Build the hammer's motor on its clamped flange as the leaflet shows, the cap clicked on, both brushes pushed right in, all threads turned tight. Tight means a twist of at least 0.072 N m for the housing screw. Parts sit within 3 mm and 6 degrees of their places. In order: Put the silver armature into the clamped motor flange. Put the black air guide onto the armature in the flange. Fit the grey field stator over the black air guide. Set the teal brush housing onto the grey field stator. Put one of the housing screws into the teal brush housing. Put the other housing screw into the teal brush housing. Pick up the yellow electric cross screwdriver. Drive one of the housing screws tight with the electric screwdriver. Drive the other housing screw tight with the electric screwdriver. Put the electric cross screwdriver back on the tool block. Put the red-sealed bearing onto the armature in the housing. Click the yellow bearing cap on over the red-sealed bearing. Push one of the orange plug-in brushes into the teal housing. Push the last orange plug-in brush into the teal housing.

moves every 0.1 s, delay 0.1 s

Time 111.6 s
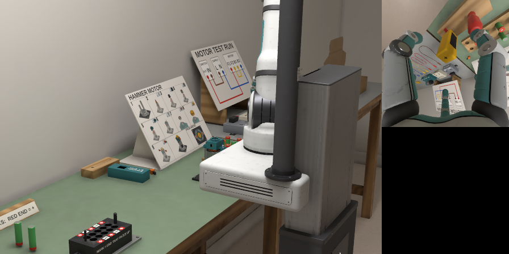C516 R581620793506593535420483557145t500423647i578475647m548566647r451566647l422475647e563520679

R500498499499475491500t500504500i490503500m493491500r506491500l510503500
R500499499498475490500t500504500i490504500m493491500r506491500l510503500
R500500499498475490500t500505500i490504500m493491500r507491500l510503500
R499500499499474490500t500506500i490504500m494491500r507491500l510503500
R500499499499474490500t500507500i489503500m493491500r507491500l510503500
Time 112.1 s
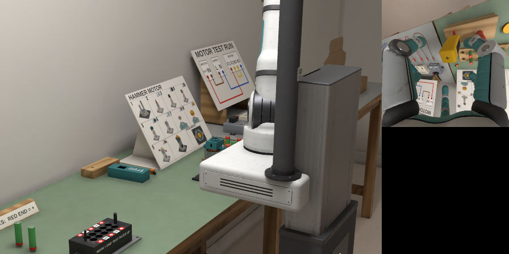C516 R581619793506593535401501515118t500430647i563480647m538553647r461553647l437479647e563520679

R500499499499474490500t500508500i489503500m493491500r507491500l510504500
R500499499498475490500t500508500i489503500m493491500r507491500l511504500
R500499499498475491500t500508500i489504500m493490500r507490500l511504500
R500499500498474491500t500508500i489504500m494491500r506491500l511504500
R500499500499474490500t500509500i495502500m497495500r503496500l505502500
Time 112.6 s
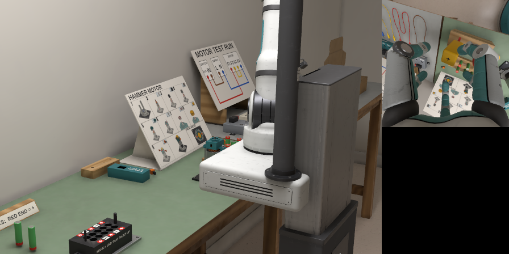C516 R581619793506593535407518467089t500442647i548484647m529540647r471540647l452484647e563520679

R500499499499475490500t500510500i495501500m498497500r502497500l505502500
R500499498499476491500t500511500
R500499499499477492500t500502499i494502498m496495498r504495498l507502498
R500499499499481493500t500501500i499501500m499499500r501499500l502500500
R500499499499486494500t500502500
